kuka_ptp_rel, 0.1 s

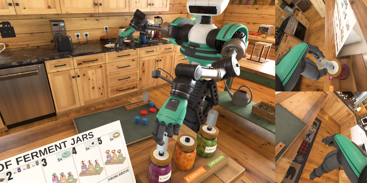R joints 93 64 -72 121 -110 88 -122, 432 -214 1271, -1 -1 -100, 100 -7 0, 96, tips 15 -12 123, 21 106 124, 4 106 125, -13 107 122, -28 104 102. L joints 69 29 -23 41 24 -70 15, 661 451 1158, 1 0 -100, -91 -41 -1, 28, tips 14 -25 124, 24 -67 125, 6 -67 125, -10 -43 56, -22 -42 51. Torso joints 420. Base. Camera 966 781 1547, -47 -75 -46, -85 53 1

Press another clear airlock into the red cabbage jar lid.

R: PTP_REL {A1 0.00, A2 0.06, A3 0.01, A4 0.06, A5 0.01, A6 -0.01, A7 0.01}
L: PTP_REL {A1 0.07, A2 0.03, A3 0.01, A4 0.18, A5 -0.01, A6 -0.22, A7 0.02}
L: GRIP(12.9)
